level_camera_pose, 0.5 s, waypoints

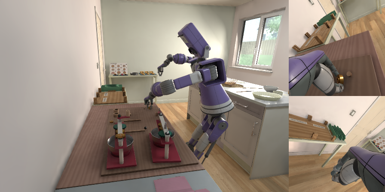R 189 268 1833, 0 100 0, -81 0 58, 0, tips 15 42 124, 23 51 126, 6 51 125, -10 41 60. L 47 510 1394, 2 100 2, 65 0 -76, 11, tips 15 -28 124, 16 -65 126, 7 -44 67, -10 -42 59. Base. Camera 542, 0 28 96, 100 0 0
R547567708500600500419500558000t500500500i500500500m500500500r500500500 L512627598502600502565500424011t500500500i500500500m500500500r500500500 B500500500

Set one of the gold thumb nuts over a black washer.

Rt500504499i499498499m500498500 L511628598531591526565500424000t501495499i501506499m500500501
